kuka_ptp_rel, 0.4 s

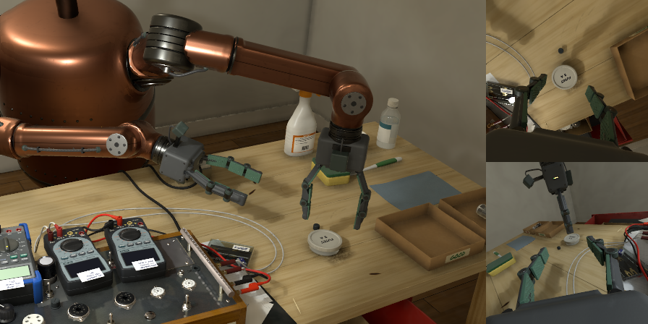R joints 96 -9 -63 68 -127 21 18, 409 560 899, 6 98 -21, 100 -7 0, 92. L joints 127 48 106 89 62 80 75, 431 750 882, 0 0 -100, 0 100 0, 94. Torso joints 184. Camera 1719 836 1659, -86 -19 -47, -25 97 7

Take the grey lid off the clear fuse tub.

L: PTP_REL {A1 -1.23, A2 -0.92, A3 2.36, A4 2.62, A5 1.51, A6 -2.48, A7 -1.07}
